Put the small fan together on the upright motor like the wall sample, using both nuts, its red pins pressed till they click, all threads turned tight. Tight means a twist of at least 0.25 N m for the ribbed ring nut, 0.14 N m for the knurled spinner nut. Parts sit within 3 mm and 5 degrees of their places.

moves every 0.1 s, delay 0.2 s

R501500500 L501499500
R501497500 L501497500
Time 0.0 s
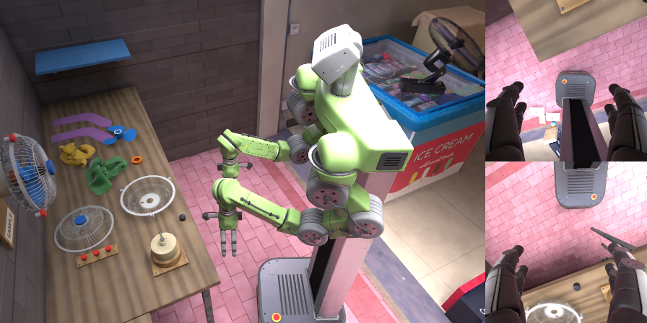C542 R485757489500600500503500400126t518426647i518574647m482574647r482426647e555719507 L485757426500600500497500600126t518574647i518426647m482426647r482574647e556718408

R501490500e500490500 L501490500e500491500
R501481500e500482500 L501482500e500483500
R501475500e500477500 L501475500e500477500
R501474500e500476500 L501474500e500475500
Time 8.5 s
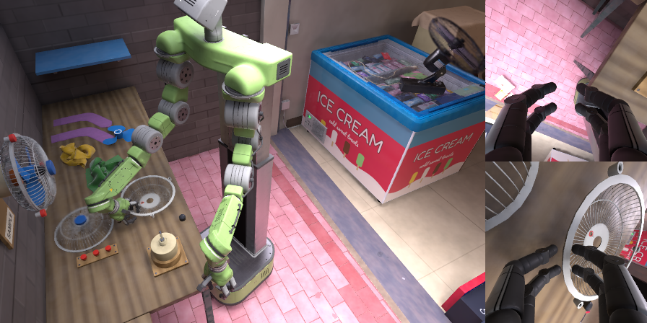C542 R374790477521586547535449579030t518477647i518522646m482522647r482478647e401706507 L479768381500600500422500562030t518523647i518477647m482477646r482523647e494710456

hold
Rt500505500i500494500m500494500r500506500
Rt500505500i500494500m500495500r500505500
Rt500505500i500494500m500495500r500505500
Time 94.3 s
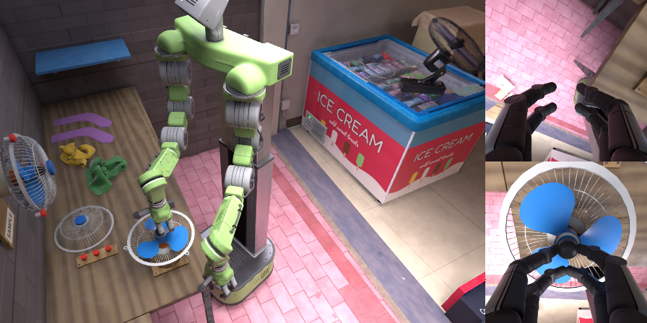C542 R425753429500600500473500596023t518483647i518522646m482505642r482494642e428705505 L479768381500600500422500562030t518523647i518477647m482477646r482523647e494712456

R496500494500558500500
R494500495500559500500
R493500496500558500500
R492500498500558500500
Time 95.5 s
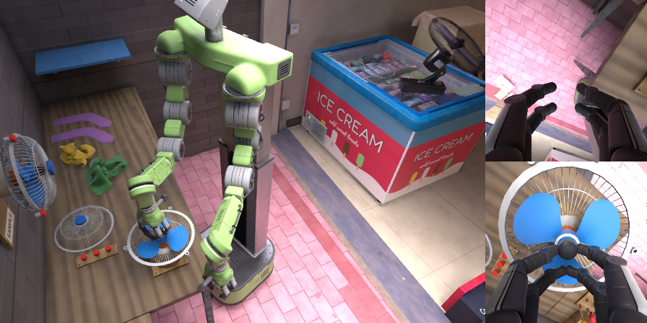C542 R417753425500600500579500438022t517484647i518522647m482505642r482494642e425713499 L479768381500600500422500562030t518523647i518477647m482477646r482523647e494712457

R498500512500557500500i498473489
R500501512500557500500t501516493i498473489
R502501512501557500500i498473489
R504500511501558499500i498473489
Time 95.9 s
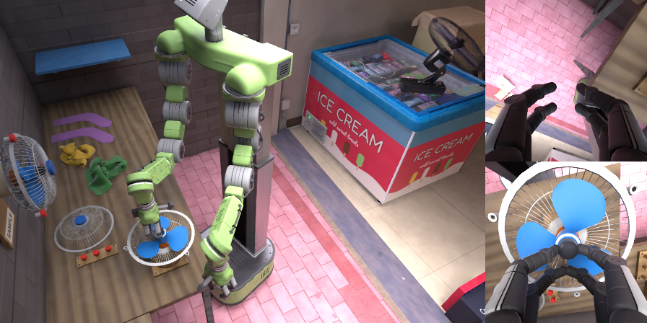C542 R415753429500600499507500400022t518484647i518522647m482505642r482494642e424717501 L479768381500600500422500562030t518523647i518477647m482477646r482523647e494712457

R505500510500554500500t500512495i499479493m500492497r500508497
R504500507500534500500t500504498i499493498m500497499r500503499
R502500504500513500500t500499500i500501500m500501500r500499500
Rt500499500i500501500r500499500
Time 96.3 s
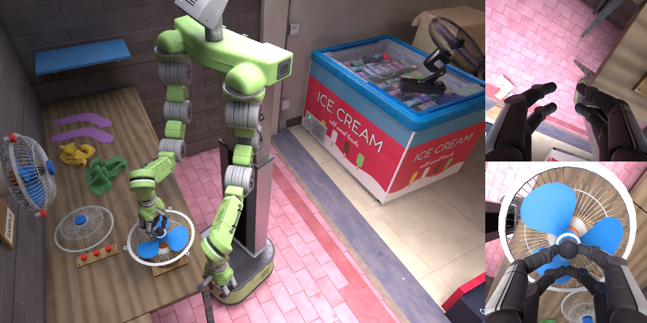C542 R417753432500600500440500420024t518483647i518523647m482506643r482493643e425718504 L479768381500600500422500562030t518523647i518477647m482477646r482523647e494712456

Rt500498500i500501500m500502500r500498500
Rt500498500i500501500m500502500r500498500
Rt500494500i500504500m500508501r500492501
Rt500492500i500507500m500514503r500487503
Ri500505499m500514503r500486503
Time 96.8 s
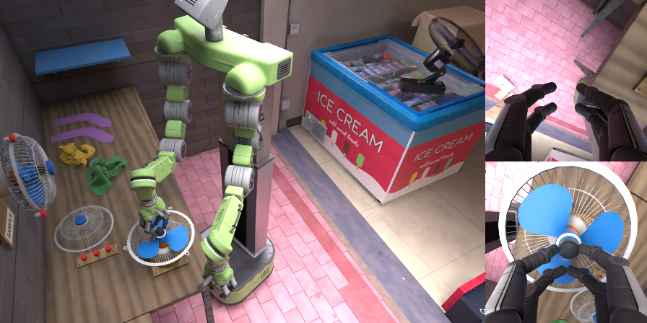C542 R417753432500600500439500421029t518481647i518526647m482508643r482491643e425718504 L479768381500600500422500562030t518523647i518477647m482477646r482523647e494712456

Ri500501499m500511502r500490502
R500499501500496500500i500497499r500494501
R498499498500477500500i500496500m500504501
R496499495500456500500i500496500r500498501
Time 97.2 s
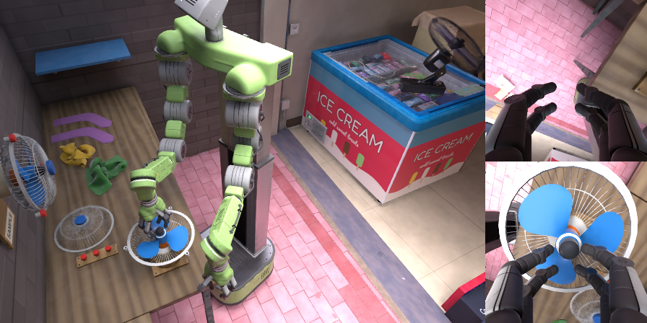C542 R417753432500600500439500420041t518474647i518530646m482523646r482477646e425718504 L479768381500600500422500562030t518523647i518477647m482477646r482523647e494712456

R496499494500446500500
R498500493500444500500
R499499493500443500500
R501499493500444500500
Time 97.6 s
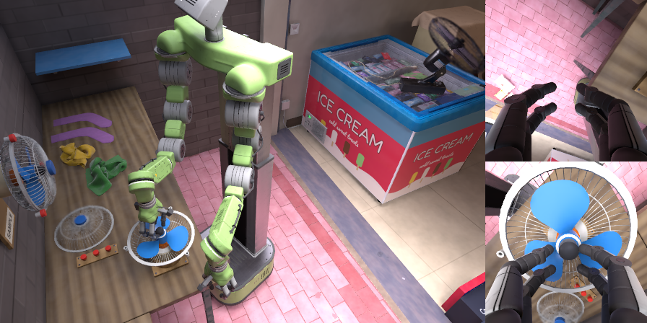C542 R416753430500600501497501400037t518474647i518526646m482526647r482474647e424715501 L479768381500600500422500562030t518523647i518477647m482477646r482523647e494712456

R504499494500444500500
R505499494499443500500
R506499495499443499500
R507499497500444500500
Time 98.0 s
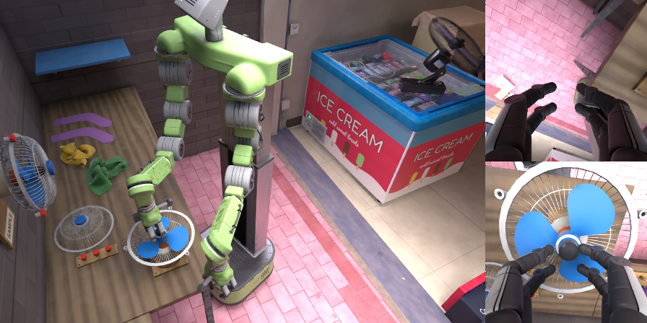C542 R417753426500600501571501430037t518474647i518526646m482526647r482474647e425711499 L479768381500600500422500562030t518523647i518477647m482477646r482523647e494712456

R508499498500444500500
R509499500500444500500
R510499502500444500500
R509499504499444500500
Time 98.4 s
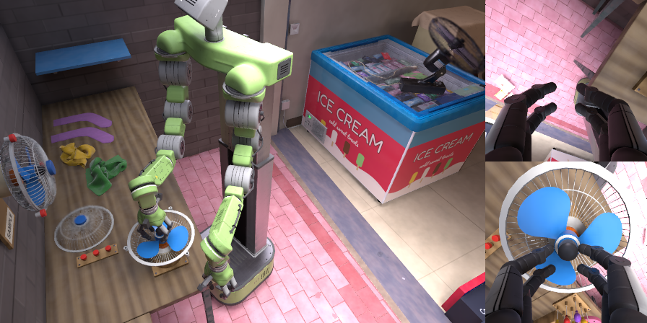C542 R420753424500600501600500505037t518474647i518526646m482526647r482474647e426708499 L479768381500600500422500562030t518523647i518477647m482477646r482523647e494712456

R508500506499443500500
R507499507500443500500
R506499508500444500500
R505499509500444500500
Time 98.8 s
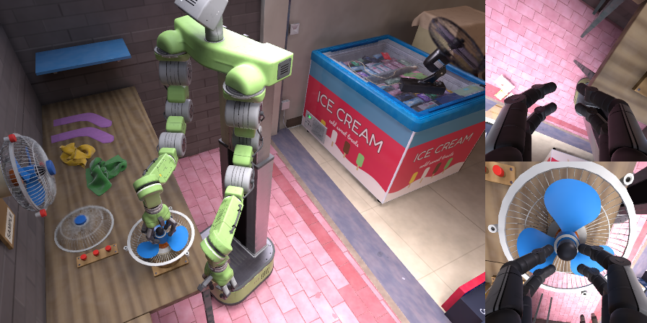C542 R423753425500600500564500577037t518474647i518526646m482526647r482474647e428706501 L479768381500600500422500562030t518523647i518477647m482477646r482523647e494712456

R503500510500444500500
R501499511500444500500
R499499511500444500500
R497499510500443500500
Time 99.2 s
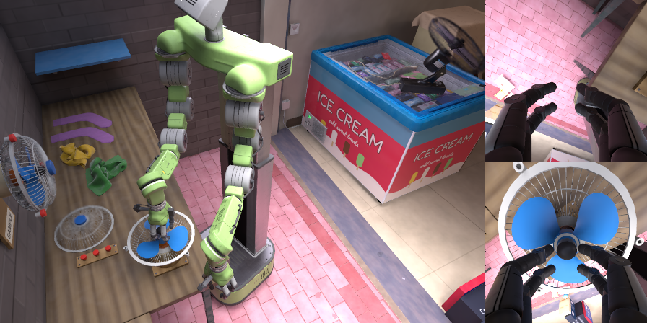C542 R425753429500600500478500598037t518474647i518526646m482526647r482474647e428704505 L479768381500600501422500562030t518523647i518477647m482477646r482523647e494712456

R495500509500443500500
R494500508500444500500
R493499507500444500500
R492499505500443500500
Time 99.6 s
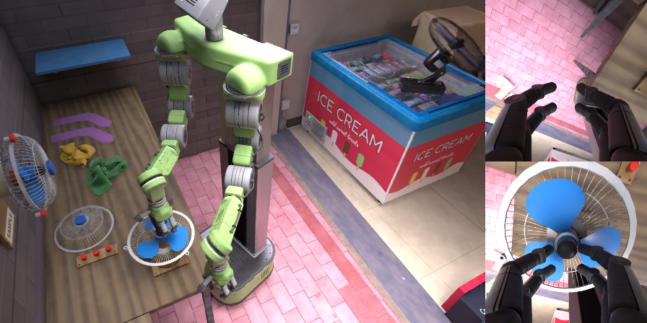C542 R423753432500600500413500550037t518474647i518526646m482526647r482474647e428702509 L479768381500600500422500562030t518523647i518477647m482477646r482523647e494712456

R491499503500443500500
R491500502500447500500t500503500i500498500m500497500r500503500
R495499502500466500500t500509500i500492500m500492500r500509500
R498499502500487500500t500512500i500488500m500489500r500511500
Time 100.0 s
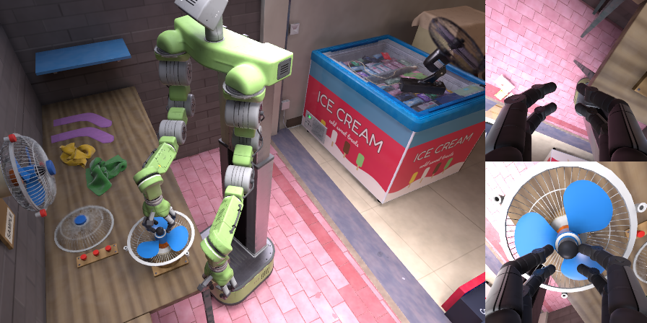C542 R420753433500600500404500472036t518474647i518526646m482525647r482475647e426698510 L479768381500600500422500562030t518523647i518477647m482477646r482523647e494712456

Rt500501499i500497499m500498499r500502499
Rt500502498i500491496m500494497r500506497
Rt500508495i500483493m500488494r500512494
Rt500512495i500477491m500483492r500517492
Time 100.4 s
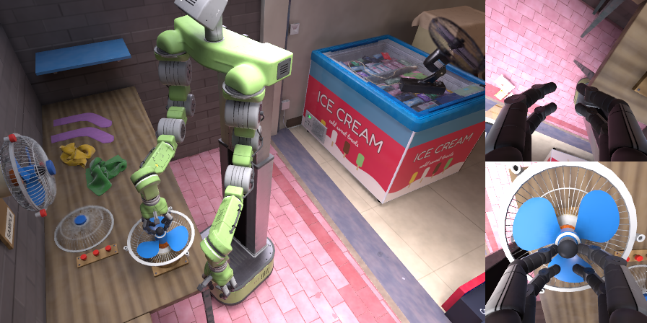C542 R419753433500600500408500461027t518481647i518524647m482518646r482482646e426697510 L479768381500600500422500562030t518523647i518477647m482477646r482523647e494712456

Rm500487495r500513494
Rt501513496i500475491m500490497r500510497
hold
Rm500492497
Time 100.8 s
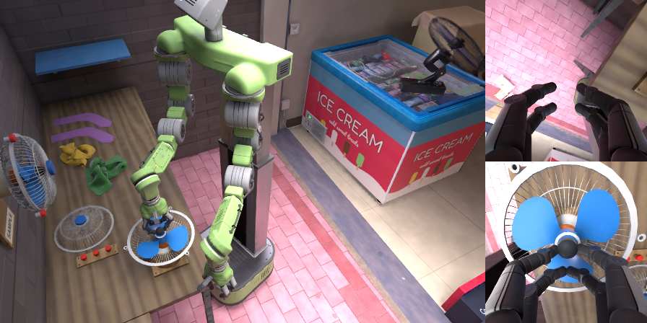C542 R419753434500600500408500462023t518484645i518522646m482506642r482494642e426697510 L479768381500600500422500562030t518523647i518477647m482477646r482523647e494712456

R502499501500504500500r500508496
R505499501500523500500t500512495
R509499500500543500500
R510499499499554500500
R510499497499557500500
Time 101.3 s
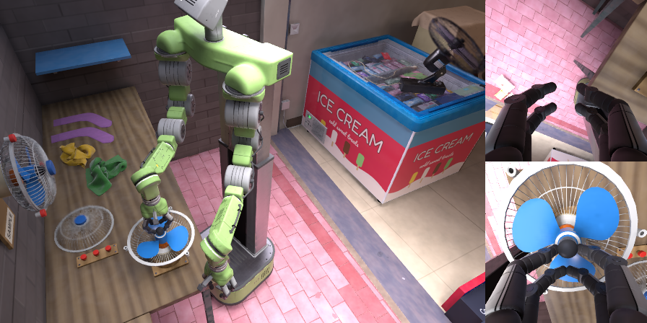C542 R420753434500600500402500482023t518483646i518522646m482506642r482494642e427699510 L479768381500600500422500562030t518523647i518477647m482477646r482523647e494712456

R508499495500558500500
R507499494500557500500
R505499493500557500500
R503499492500557500500
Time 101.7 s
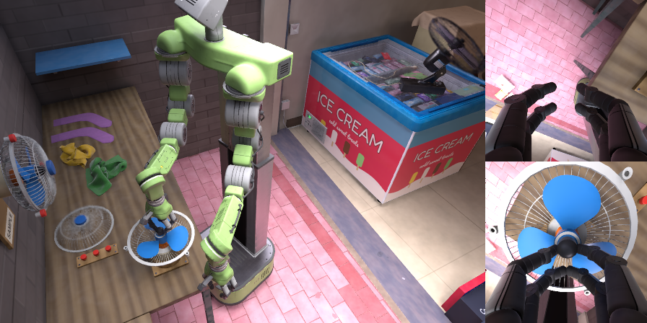C542 R424753432500600500419500559023t518483646i518522646m482506642r482494642e428703508 L479767381500600500422500562030t518523647i518477647m482477646r482523647e494712456

R500499492500557501500
R498499492500557501500
R496499492499557501500
R494499493499558500500t500515494i500477491
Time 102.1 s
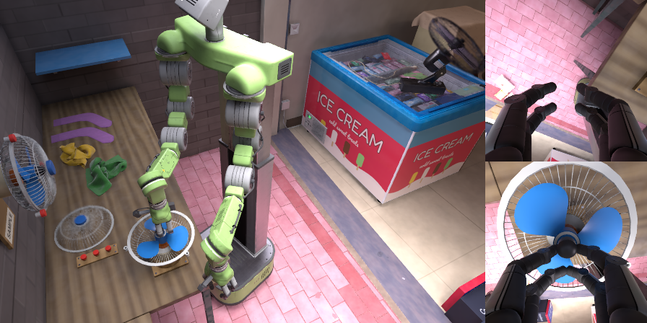C542 R426753429500600500487500599023t518482646i518521646m482506642r482494642e428705504 L479768381500600500422500562030t518523647i518477647m482477646r482523647e494712456

R492499495500558500500
R491499496500558500500
R490500498500558501500
R489499501500557501500
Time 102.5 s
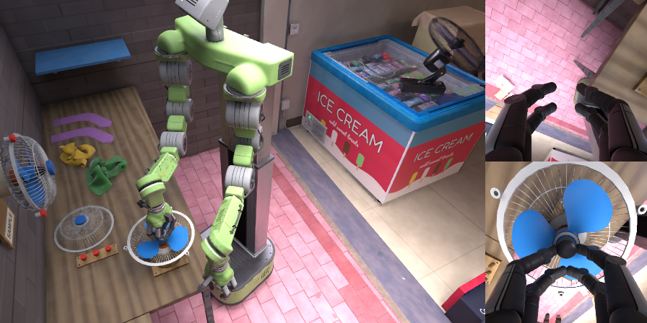C542 R424753425500600500564500577023t517482646i518521646m482506642r482494642e427708500 L479768381500600501422500562030t518523647i518477647m482477646r482523647e494712456

R489499503500557500500
R489500505500557500500
R490499507500557500500
R491499509501558500500
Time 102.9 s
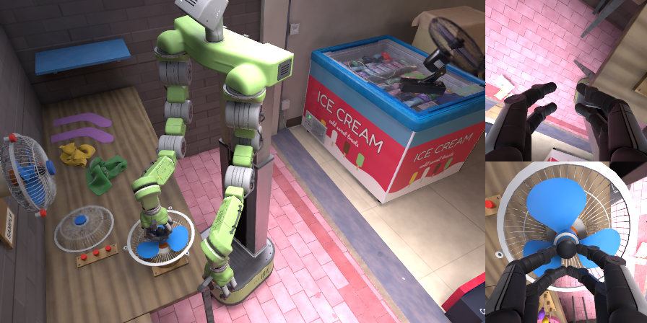C542 R420753423500600500600500506023t517482646i518521647m482506642r482494642e426710499 L479768381500600501422500562030t518523647i518477647m482477646r482523647e494712457

R493500511501558500500
R494500512500557500500
R497499513500556500500
R499500514500557500500e499504505
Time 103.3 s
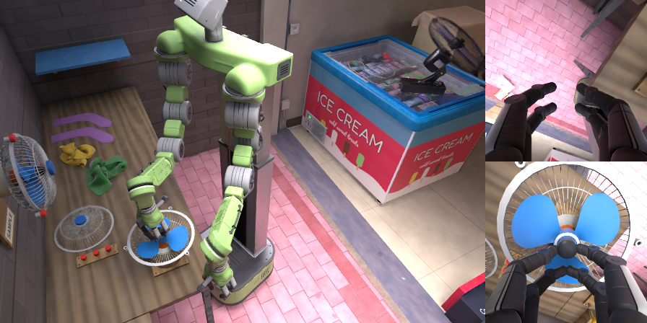C542 R416753426500600500565500424023t517484646i518522647m482506642r482494642e424714499 L479768381500600501422500562030t518523647i518477647m482477646r482523647e494712457

R501500513500557499500
R503500513500557499500t501512495
R506500512501557499500
R507499510501553500500t501509496i500481493m500494497r500506497
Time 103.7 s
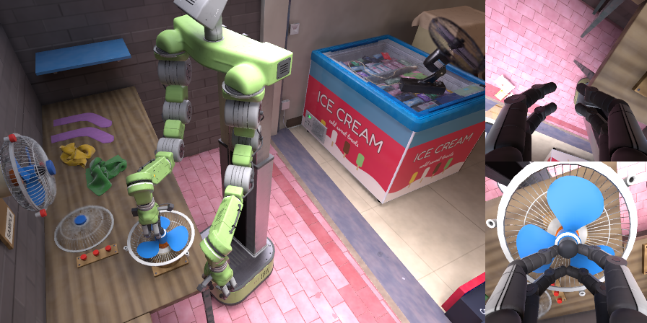C542 R415753430500600500488500401023t518484645i518522647m482506642r482494642e424716503 L479768381500600501422500562030t518523647i518477647m482477646r482523647e494711457

R506499507500534500500t500503499i500493498m500498499r500502499
Rt499500500i500501500m500501500r500499500
Rt500499500i500501500m500501500r500499500
Rt500498500i500501500m500502500r500498500
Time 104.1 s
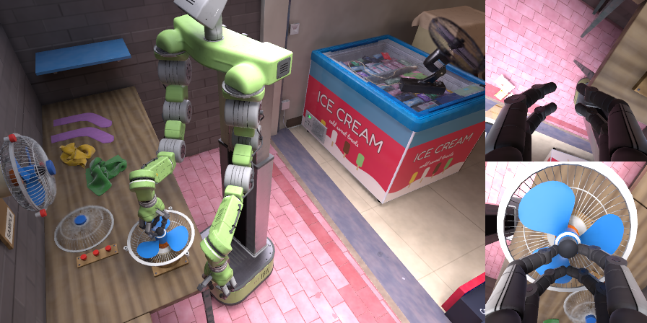C542 R416753432500600500442500419024t518484646i518524647m482507642r482494642e425719504 L479768381500600500422500562030t518523647i518477647m482477646r482523647e494711457

Rt500497500i500501500m500502500r500498500
Rt500494500i500504499m500508501r500492501
Rt501494500i500504499m500513503r500487503
R500499502500501500500t501495500m500514503r500486503
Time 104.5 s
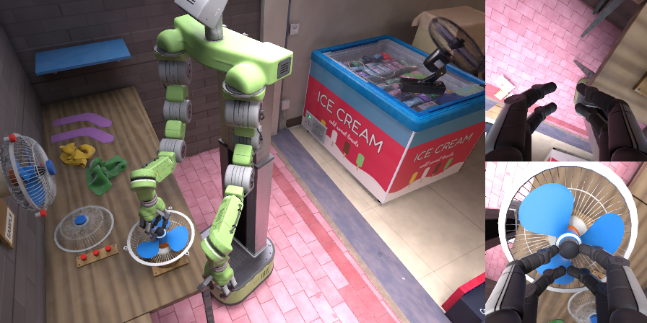C542 R417753432500600500442500419030t517481646i518527647m482509642r482491642e425719504 L479768381500600500422500562030t518523647i518477647m482477646r482523647e494711456

Rt501497501i500499500m500510503r500489503
R499499501500496500500i500497500m500506502
R498499498500477500500i500496500r500496501
R496499495500456500500m500502500
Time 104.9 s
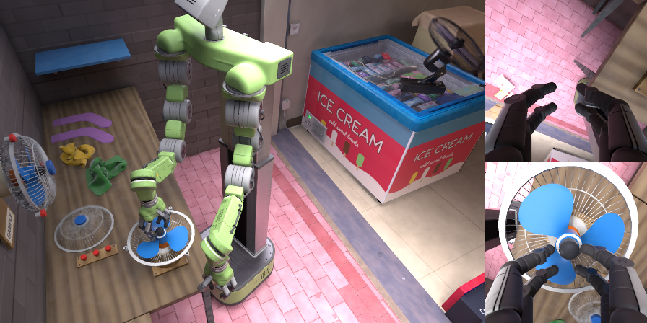C542 R417753432500600500441500419039t518475646i518529646m482523646r482477646e425718504 L479768381500600500422500562030t518523647i518477647m482477646r482523647e494711456

R496499494500446500500
R498499493500444500500m500501500
R500499493500443500500
R502499493500443500500
